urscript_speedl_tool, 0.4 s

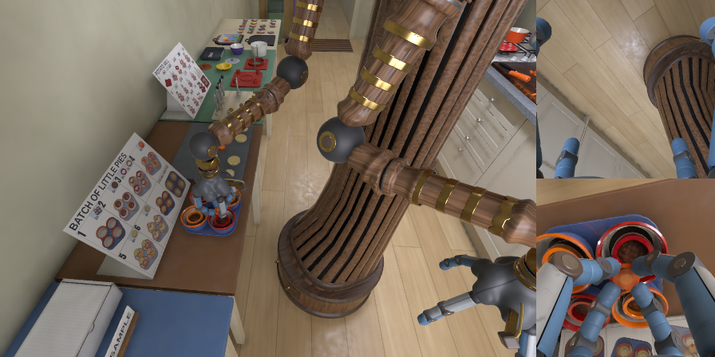R -186 750 583, 0 100 1, -87 0 -50, 26, tips 0 -22 179, 23 0 179, 0 23 179, -22 0 179. L 431 618 192, 0 100 0, -100 0 -10, 195, tips 0 110 179, 110 0 179, 0 -110 179, -110 0 179. Base. Camera 841, -1 72 70, 100 1 0

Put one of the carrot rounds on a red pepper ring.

speedl(in_tool([0.029, 0.002, 0.000, 0.00, 0.00, 0.00]), a=5) # right
rq_move(241) # right
set_thumb([0.000, 0.000, 0.000]) # right
set_index([0.000, 0.000, 0.000]) # right
set_middle([0.000, 0.000, 0.000]) # right
set_ring([0.000, 0.000, 0.000]) # right
speedl(in_tool([0.000, 0.000, 0.000, 0.00, 0.00, 0.00]), a=5) # left
rq_move(0) # left
set_thumb([0.000, 0.000, 0.000]) # left
set_index([0.000, 0.000, 0.000]) # left
set_middle([0.000, 0.000, 0.000]) # left
set_ring([0.000, 0.000, 0.000]) # left
set_base([0.000, 0.000, 0.000])
